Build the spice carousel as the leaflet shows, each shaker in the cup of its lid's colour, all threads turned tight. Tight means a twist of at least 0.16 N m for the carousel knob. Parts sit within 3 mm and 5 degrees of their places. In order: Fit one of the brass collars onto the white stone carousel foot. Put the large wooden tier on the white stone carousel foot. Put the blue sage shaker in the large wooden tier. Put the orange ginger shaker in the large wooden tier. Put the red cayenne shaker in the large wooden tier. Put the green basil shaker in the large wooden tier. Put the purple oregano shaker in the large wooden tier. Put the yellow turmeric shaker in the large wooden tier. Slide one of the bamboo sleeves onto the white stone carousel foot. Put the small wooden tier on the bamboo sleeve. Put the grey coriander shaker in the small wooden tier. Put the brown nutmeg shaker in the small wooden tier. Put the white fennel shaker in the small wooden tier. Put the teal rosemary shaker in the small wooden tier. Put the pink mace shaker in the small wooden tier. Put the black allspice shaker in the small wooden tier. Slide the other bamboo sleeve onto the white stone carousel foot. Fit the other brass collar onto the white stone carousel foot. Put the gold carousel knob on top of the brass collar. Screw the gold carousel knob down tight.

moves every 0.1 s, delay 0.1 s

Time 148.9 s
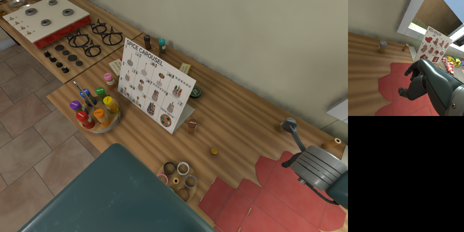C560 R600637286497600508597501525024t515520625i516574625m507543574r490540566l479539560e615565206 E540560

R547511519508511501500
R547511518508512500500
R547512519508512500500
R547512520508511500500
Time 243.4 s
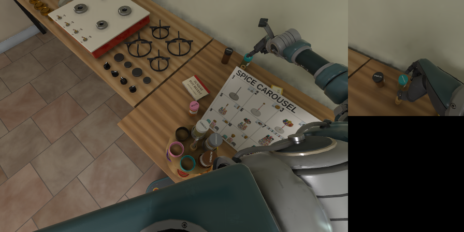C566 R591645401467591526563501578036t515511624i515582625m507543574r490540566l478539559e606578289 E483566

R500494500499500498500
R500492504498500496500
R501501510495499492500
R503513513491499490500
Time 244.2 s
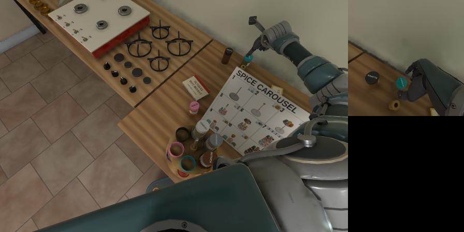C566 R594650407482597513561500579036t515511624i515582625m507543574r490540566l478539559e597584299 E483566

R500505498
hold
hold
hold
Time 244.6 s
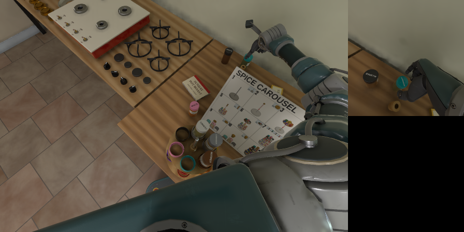C566 R594653407484598513562500579036t515511624i515582625m507543574r490540566l478539559e595585300 E483566

R503505500
R507511502t499503500i500497500
R505515501t499505500i500495500
R501514500t500505500i500495500
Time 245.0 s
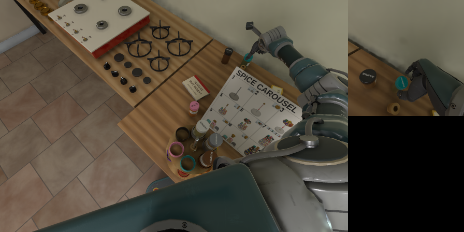C566 R596656408484598513562500579034t515513624i515581625m507543574r490540566l478539559e594586301 E483566

R500511498t500504500i500495500
R500507498t500504500i500495500
Rt500504500i500495500
Rt500504500i500495500
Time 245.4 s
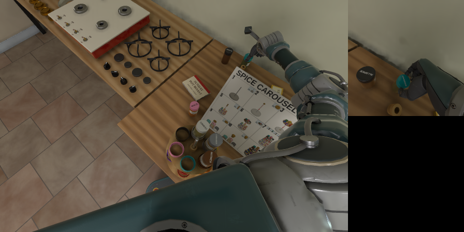C566 R596661408484598513562500579026t515518624i515574625m507543574r490540566l478539559e591588302 E483566

Rt500501500i500501500
Rt501507499i501494499r500500499
Rt501514497i502487497m500500497r500500497l501501498
Rt501519496i502481496
Rm500500497r500500497l501501497
Rt501519496i502481495m500500497r500500497
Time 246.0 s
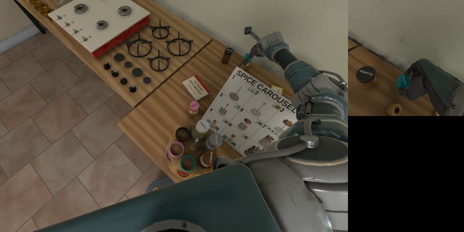C566 R596661408484598513562500579022t515521624i515572625m507543571r490540564l479540557e591588302 E483566

Rm500500497r500500497l500500498
Rm500500497r500500497l500500498
R499496498
R499492498m500500497r500501497l500501498
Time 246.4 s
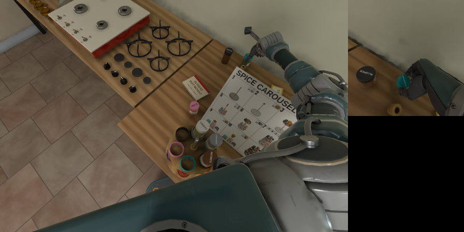C566 R596661408484598513562500579022t515520624i515571625m507543568r490540561l479540555e591588302 E483566

R499489498
R499490498
R495487499500499500500m500501498r500501498l500501498
R490480499501498501500
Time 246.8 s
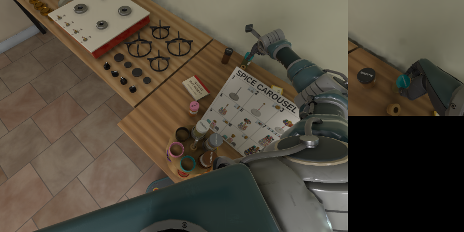C566 R596658408484598513562500579022t515520624i515571625m507544565r490541558l478541553e592587302 E483566

R478475497501495501500
R463477493501492501500m500501499r499501499
R453481486500490500500
R450483477500490500500
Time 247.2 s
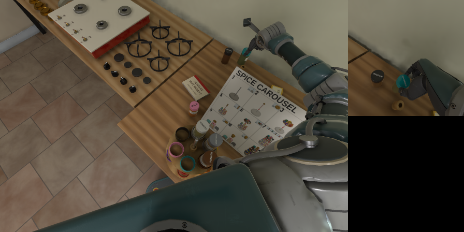C566 R587650407482598513556500583023t515520624i515571625m507545563r490542556l478542551e596584300 E483566

R452484470500490500500
R455484466499490500500
R456484464499491500500e511494488
R455484465499491500500
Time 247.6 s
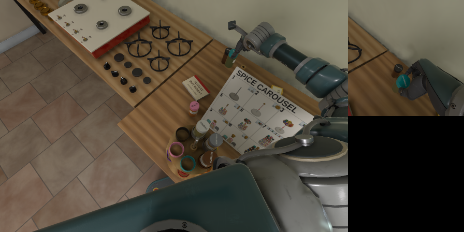C566 R567643396481598510544500590023t515520624i515571625m507545563r490542556l478542551e602580295 E483566

R454484467500491500500
R453484470500490500500
R452485470499490500500
R451484471499490500500
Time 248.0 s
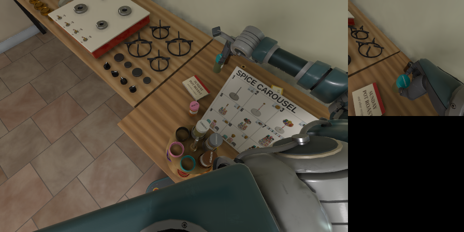C566 R548637382480598507531499595023t515520624i515571625m507545563r490542556l478542551e605579292 E483566

R452484471500491500500
R452484470500491500500
R452485469500491500500
R453484469500491500500
